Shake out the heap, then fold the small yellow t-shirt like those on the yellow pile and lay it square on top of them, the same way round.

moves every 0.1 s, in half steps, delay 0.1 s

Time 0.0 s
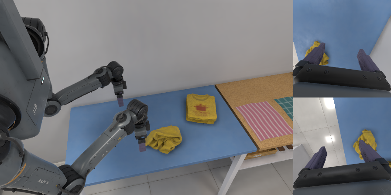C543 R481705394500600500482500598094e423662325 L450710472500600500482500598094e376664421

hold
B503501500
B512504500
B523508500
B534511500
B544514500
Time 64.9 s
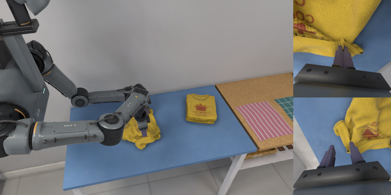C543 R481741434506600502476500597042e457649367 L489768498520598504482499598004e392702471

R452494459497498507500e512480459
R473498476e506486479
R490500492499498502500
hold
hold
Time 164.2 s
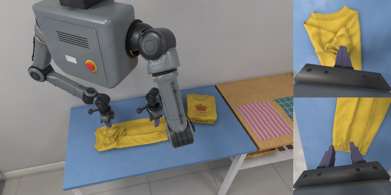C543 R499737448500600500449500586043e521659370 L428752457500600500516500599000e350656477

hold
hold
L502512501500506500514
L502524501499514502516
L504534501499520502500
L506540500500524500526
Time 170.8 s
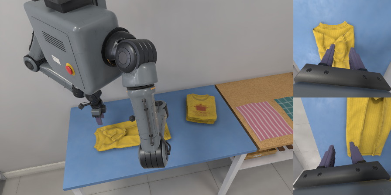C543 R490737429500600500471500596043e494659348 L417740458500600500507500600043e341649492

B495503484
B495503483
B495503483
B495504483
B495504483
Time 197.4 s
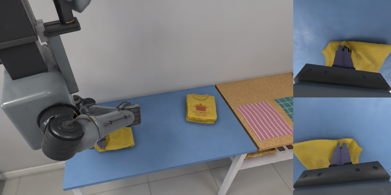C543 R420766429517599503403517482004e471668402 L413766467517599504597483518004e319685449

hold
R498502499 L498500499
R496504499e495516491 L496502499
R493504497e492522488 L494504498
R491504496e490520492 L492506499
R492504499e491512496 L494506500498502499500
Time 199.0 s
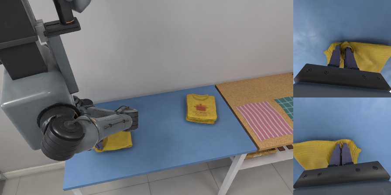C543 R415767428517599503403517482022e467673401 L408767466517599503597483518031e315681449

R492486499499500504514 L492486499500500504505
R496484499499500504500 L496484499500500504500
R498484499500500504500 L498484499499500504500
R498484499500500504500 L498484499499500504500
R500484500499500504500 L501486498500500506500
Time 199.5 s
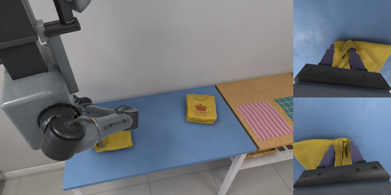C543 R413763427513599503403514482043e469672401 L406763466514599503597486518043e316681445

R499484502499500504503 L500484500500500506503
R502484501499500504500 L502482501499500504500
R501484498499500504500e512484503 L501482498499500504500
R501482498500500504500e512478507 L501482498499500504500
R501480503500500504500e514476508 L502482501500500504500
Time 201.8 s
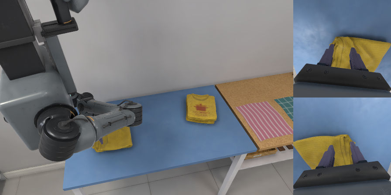C543 R414755428507600501402508482046e472664400 L407755465507600502598493518046e323685430

R512500503 L510500502 B493503497
R516500504500498500500 L514500501500498500500 B492502496
R516500502 L514500501 B491503496
R519500501500498500500 L514500501500498500500 B491503496
R517500505 L516500504500498500500 B490503495
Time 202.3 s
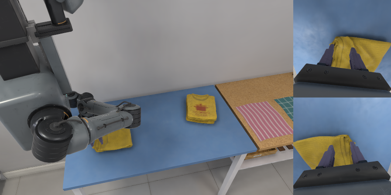C543 R414755428507600501402507482046e471663397 L407755465507600502598493518046e321688432

R520500504500498500500 L518500503500498500500 B489504494
R523500503500498500500 L517500500 B489504494
R522500504500496500500 L517500505500498500500 B488504494
R525500503 L522500504500496500500 B488504494
R525500503500498500500 L521500502 B487505494
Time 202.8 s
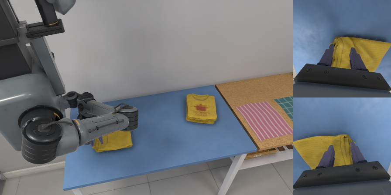C543 R414755428507600501402508482046e468662392 L407755465507600502598493519046e320692434

R526500504 L522500504500498500500 B486505493
R526500506500498500500 L522500504500496500500 B486505493
R526500504500496500500 L523500503 B486505493
R528500505500496500500 L525500503500498500500 B485505493
R528500505 L525500503500498500500 B485505493
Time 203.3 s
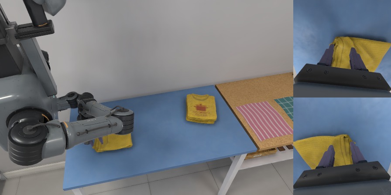C543 R414755428507600501402508482046e463660386 L407755465507600501598493518046e319696437

R527500502500498500500 L525500503500496500500 B485505492
R531500504500496500500e514486491 L526500504500496500500 B484506492
R530500506500496500500e514484491 L526500504 B484506492
R528500505500496500500 L524500505500498500500 B484506492
R530500506 L526498504500496500500 B484505492
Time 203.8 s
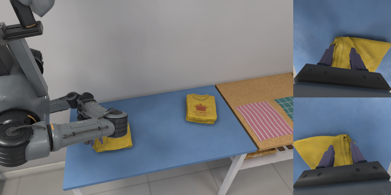C543 R413755428507600501402507482046e457657381 L407755465507600501598493518046e317700440

R530500506500498500500 L526500504500496500500 B484505492
R531500504500496500500 L526500504500496500500 B484505492
R530500506 L526500504 B484506492
R530500506502498501500 L525500503500498500500 B484506492
R530500506502496501500 L524500505500496500500 B484506493
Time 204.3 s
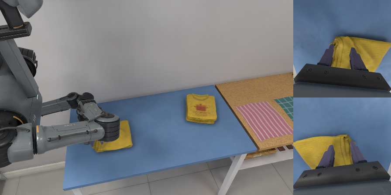C543 R414755428507600502402507482046e450655375 L407755465507600501598493518046e316703444

R529500503500496500500 L526500504 B485505493
R528500505 L525500503500498500500 B485505492
R528500505500498500500 L526498504500496500500 B485505492
R526500504500496500500 L523500503500496500500 B485505493
R526500504500496500500 L523500503 B486505493
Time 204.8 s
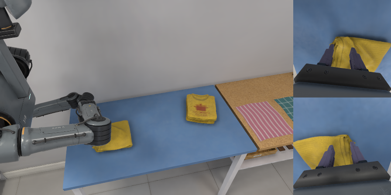C543 R413755428507600502402507482046e442653370 L407755465506600501598493519046e316706447

R526500504 L522500504500498500500 B486505493
R526500504500498500500e504488500 L524500505500496500500 B487505493
R524500505500498500500 L520500504 B487505494
R524498505500496500500 L520500504500498500500 B488504494
R520500504 L518500503500498500500 B488504494
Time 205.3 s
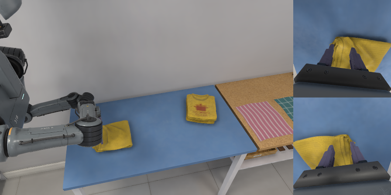C543 R413755428507600502402507482046e435650368 L407755465506600501598494518046e315707450

R521500502500498500500 L519498501 B489504495
R520500504 L516500502500498500500 B490504495
R519500506500498500500 L516500504 B490503495
R518500503 L516500502500498500500 B491503495
R514500501500498500500 L513500501 B492503496
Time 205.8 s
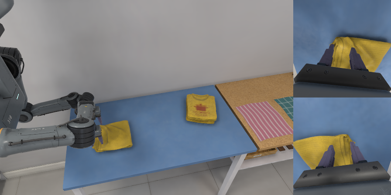C543 R413755428507600501402507482046e429649366 L407755465506600501598494518046e315708452

R514500501 L512500503501498498500 B492503496
R514498501 L512500503 B493502497
R510500502500498500500 L508500501500498500500 B494502497
R511500500 L510500502 B495502497
R510500502 L507500503 B495501498
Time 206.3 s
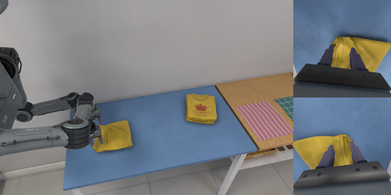C543 R413755428507600501402507482046e425649365 L407755465507600501598493518046e315709453

R506500502 L506500502 B496501499
R503500499 L503500499 B497501499
R504500501 L504498500
R504500501
hold
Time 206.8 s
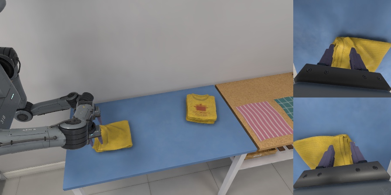C543 R413755428507600501402507482046e423649365 L407755465507600501598493518046e314709454

hold
hold
R494506498501500498505 L496506500500500500505
R490512498501500498513 L489512500501500498513
R486520497501500498500 L486522499501500496500
R486526497500500496516 L486528499500500496516
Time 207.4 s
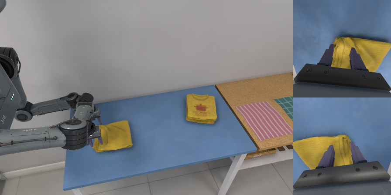C543 R412757427508600502402508482049e423651365 L405757465508600502598492518048e311708456

R490530498500500496500 L489530500500500496500
R494532498 L496530500
R498532499 L500532500
R502530501 L500532500
R500526500 L500526500
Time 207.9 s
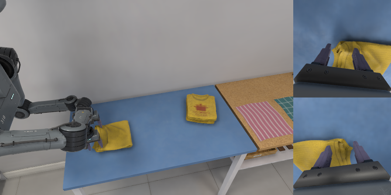C543 R410765427510600502402510482062e420656367 L404766465510599502598490518062e308708460

R500520500 L500518500
R500510500 L500510500
hold
hold
hold
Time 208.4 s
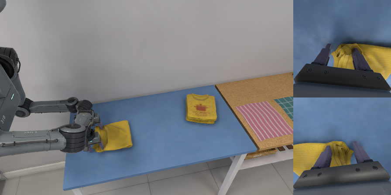C543 R410769427510599502402510482062e419658367 L403769465510599502598490518062e308708462

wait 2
R500504500 L500502500
R500506500 L500504500
R500506500
R502506501 L502502501
R500508500
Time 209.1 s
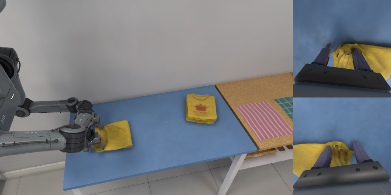C543 R410770427510599502402510482062e419658367 L403770465510599502598490518062e309708462

R500508500 L500502500
R500508500 L500504500
R500508500
hold
R500506500500500500500 L500502500
L500504500
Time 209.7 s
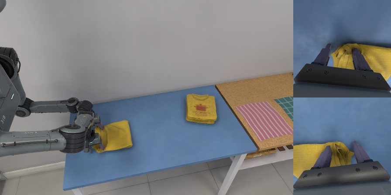C543 R411771427511599502402511482062e418659367 L404770465510599502598490518062e309708462

hold
hold
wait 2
L500504500
L500506500
hold
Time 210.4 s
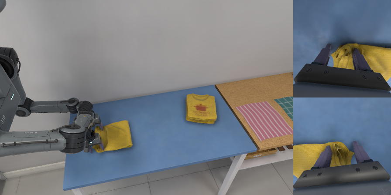C543 R411771427511599502402511482062e418659367 L404771465510599502598489518062e309708463

hold
L499504502
hold
hold
L498504499
hold
L499506502
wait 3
R503506499500500500492 L500504500500500500492
R504506500 L504504501
R508506501500500500484 L506504502499500502484
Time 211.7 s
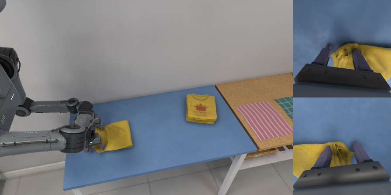C543 R411771427511599502402511482063e419659367 L404771465511599502598489518062e309708463

R511506500 L509504504
R513504501500500500476 L507504503502500501485
R504506500 L502506501
R500506500499500502492 L500506500499500502490
R503506499 L504506500499500502490
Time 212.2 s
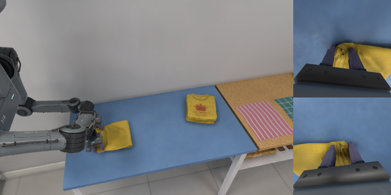C543 R414771428511599502402511482031e419659367 L407771466511599502598488518030e311708463

R503508499499500502491 L504508501499500502493
R505508498 L504506501
R505508498499500502492 L504506500499500502490
R507508498 L504506500501500503490
R505508498499500502492 L504506500501500503490
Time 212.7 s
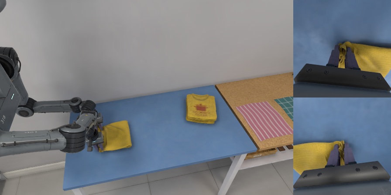C543 R415771428511599502402511482017e419658367 L409770466511599502598489518016e313709463

R505508498 L504506500500500500492
R508508497500500500495 L504506500500500500494
R508508497500500500495 L506506500499500502495
R508508497
L502504501500500500500
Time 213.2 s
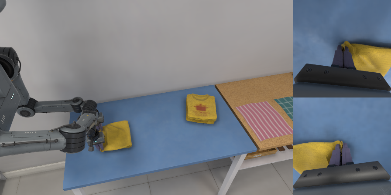C543 R417770429510599503402511482008e419658367 L410770466510599502598490518007e315709462

R503506497
R501506496498500499500 L498506499
R501508496
hold
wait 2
R503500497 L500498500
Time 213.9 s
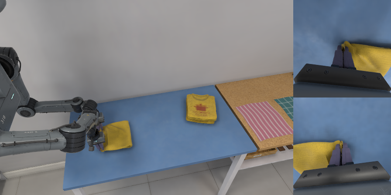C543 R417770429510599502402511482008e419658367 L410770466511599502598489518007e315709462

R505490498497500501500 L503488499501500503500
R511480500499500504500 L509480499500500504500
R514472503499500504500 L512474503500502504500
R518472503499500504500 L516472502499502504500
R520476504498500506500 L520474504498500506500
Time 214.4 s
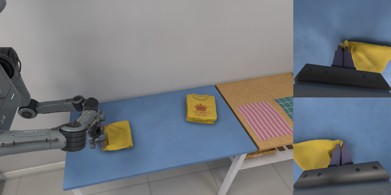C543 R420765429508600501402508482007e421655367 L413764467508600501598492517006e320709459

R525478503498502506500 L525478503500500506500
R528478505500502506500 L528480505500500506500
R532482506500500506500 L532482506500500506500
R536486506498500506500 L535484505500500506500
R532490506499500504500 L528490505500500506500
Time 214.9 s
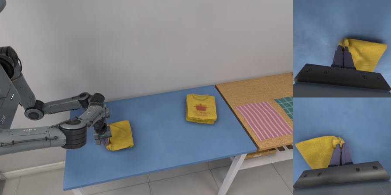C543 R428759430502600500402501482007e421651368 L421759468501600501598499518006e331709457

R522494504501500503500 L520494504
R510498502501500503500 L510498502
hold
R500500500
hold
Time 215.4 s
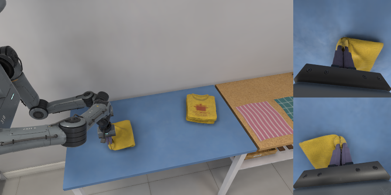C543 R431758431500600500402500482007e421651369 L424758469500600500598500518006e335709457

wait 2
R500498500 L500498500
R500490500e500486504 L500490500e501490498
R500480500e500474506 L500480500e500478500
R502472501e499468504 L502470501e502468501
R500464500e499464502 L500464500e500462500
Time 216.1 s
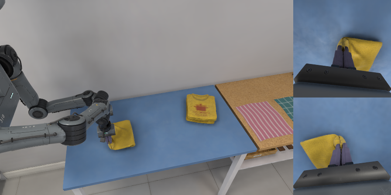C543 R431755431500600500402500482007e422646369 L424755468500600500598500518006e335704457

R500454500e500456500 L500454500e501458498
R500446500e503450497 L500446500e501458496
R501450498e503456499 L500452500e501460498
R501458498e500460500 L500460500e500460500
R498462499e499462502 L497462501e500460500
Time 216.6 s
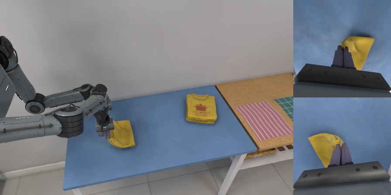C543 R431742431500600500402500482007e422633369 L424742468500600500598500518006e335693456

R499460502e499460502 L499458502e500460500
R500462500e499462502 L500460500e501460503
R500460500e499460502 L500460500e501460503
R500462500e499462502 L500462500e502460501
R500460500e499460502 L500460500e502460501
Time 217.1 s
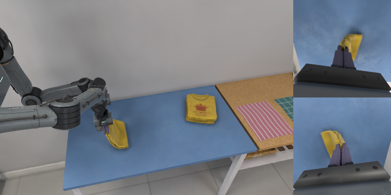C543 R431731431500600500402500482007e422622369 L423730468500600500598500518006e335682456

R500458500e500458500 L500458500e500460500
R502460501e499460502 L500462500e500460500
R500462500e499462502 L500462500e502460501
R498462499e499462502 L500460500e502460501
R500458500e500460500 L500458500e500460500
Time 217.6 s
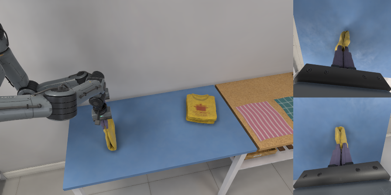C543 R431720431500600500402500482007e422611369 L424719468500600500598500518006e335670456

R501458498e500460500 L500458500e500460500
R500460500e499460502 L500462500e500460500
R500460500e499460502 L500460500e502460501
R500460500e499460502 L500460500e502460501
R502464501e497462501 L500464500e499460502
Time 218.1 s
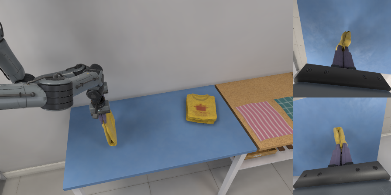C543 R431708431500600500402500482007e422599369 L423708468500600500598500518006e335659456

R500474500e496468505 L500474500e498460506
R500484500 L500484500e500474504
L500494500e500492500
Le501502498
hold
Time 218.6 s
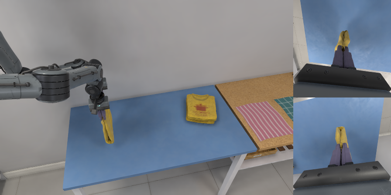C543 R431704431500600500402500482007e421595369 L424703468500600500598500518006e335654457

hold
hold
hold
hold
hold
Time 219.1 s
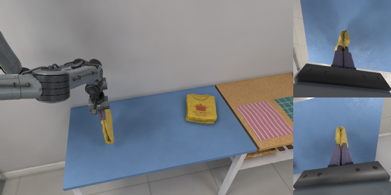C543 R431703431500600500402500482007e422595369 L424703468500600500598500518006e335654457

hold
hold
hold
hold
R503498493498496499500 L498498493497494501500
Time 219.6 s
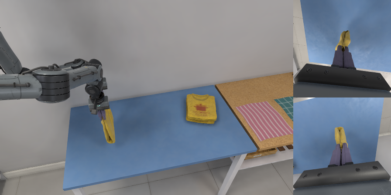C543 R431703431500600500402500482007e422595369 L424703468500600500598500518006e335654457

R508496486498490499500 L498496484497490501500
R516494476498484499500 L498496473498486499500
R522492472498482499500 L498496467496480499500
R523492470498480499500 L498494462494478498500
R523494470496478499500 L498492461496480499500
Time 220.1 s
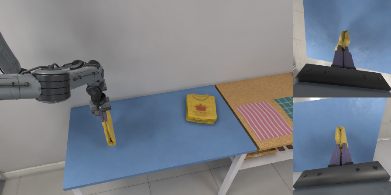C543 R435702426500600498405500470007e424592365 L423702462501600497595500531006e333654454

R523492470496478499500 L497492458496480499500
R523492470498480499500 L497494460496478499500
R523494468498480499500 L497494458494478498500
R522494472497478497500 L497492458494478498500
R520492471497478497500 L497492458496478499500
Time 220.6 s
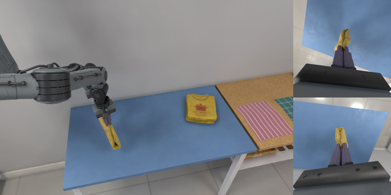C543 R441700417502600496413500451007e426588361 L422700450504600494587500549006e330654451

R522492472498478499500 L497494458496478499500
R524492473498478499500 L500494457496480499500
R521494474498480499500 L498492456496480499500
R519494473496480499500 L498492456495478496500
R519494475497478497500 L500494457495478496500
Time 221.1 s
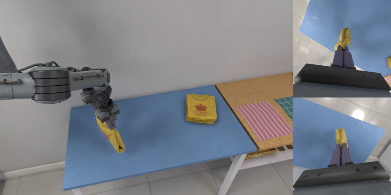C543 R447698410505600495424500435007e428584357 L422698438507599491575501566006e328654450

R519494475499478497500 L501494455497480497500
R521492474499480497500 L501492453497480497500
R520492476498480499500e504498478 L501492455497478497500
R518494477498480499500e503506471 L500494457497478497500
R514494482499482497500e502504473 L500496463497484497500
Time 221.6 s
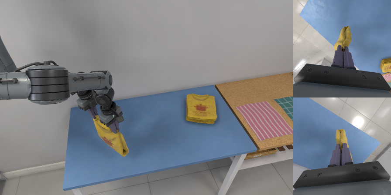C543 R452697403507600494439500421007e430582351 L422697426512599491560500580006e328654453

R510496487499488497500e501502481 L501496475499488497500
R505498493498494499500 L501498487
hold
hold
hold
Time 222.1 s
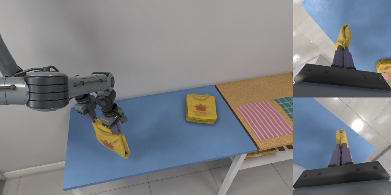C543 R454696400509599494445500416007e430582349 L422696421514599491554500584006e329654454

hold
hold
hold
B501500501
B506500503
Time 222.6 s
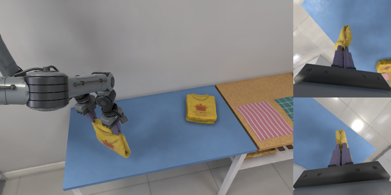C543 R454696400509599494445500416007e430582349 L422696421514599491554500584006e329654454

B514499507
B523498511
B531498515
B538498519
B545498522
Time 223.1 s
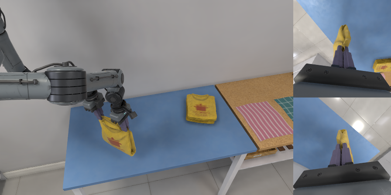C543 R467696408509599494449500414007e446582356 L435696428515599491550500586006e340654456

B551498525
B556498527
B560497530
B564497532
L502498501 B566497533
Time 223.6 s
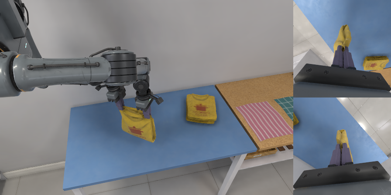C543 R497696429510599495459500409007e481582375 L462696445516599493541500591006e365654463

B568498533
B569498534
B569497534
B567497533
B564498532
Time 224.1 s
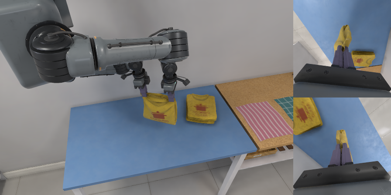C543 R529696458511599496471499404007e520582402 L492696469516599495528500596006e393654474

B561498530
B557497528
B552497526
B546498523
B539498519
